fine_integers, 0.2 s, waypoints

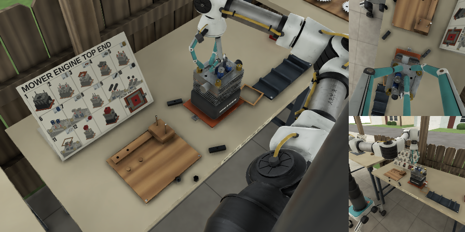R 444 -597 260, 0 0 -100, 93 -37 0, 24, tips 0 -18 200, 16 9 199, -16 9 200. Base. Camera 8 103 1024, 40 -48 -79, -77 -64 0
44358,-59734,26032,25923,17679,-26,2394,0,-1800,19965,1602,904,19943,-1629,922,19983,0,0,0

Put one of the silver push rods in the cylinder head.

47512,-53174,21573,26388,17001,-34,146,0,-400,19565,-98,4,19343,71,-78,19383,7,-17,0
